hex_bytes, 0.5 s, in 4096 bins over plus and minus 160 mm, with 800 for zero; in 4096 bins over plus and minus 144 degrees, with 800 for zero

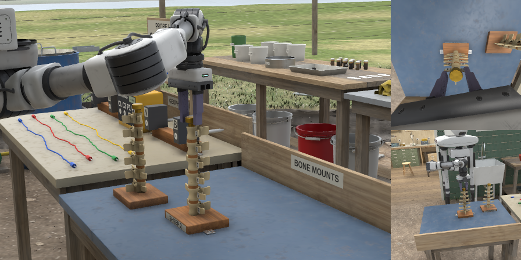R -18 285 1484, 0 100 0, -63 0 78, 39. Base. Camera 546, -1 21 98, 100 3 0

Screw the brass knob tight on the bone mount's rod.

7FE8007FA8018044C3FF1800800800
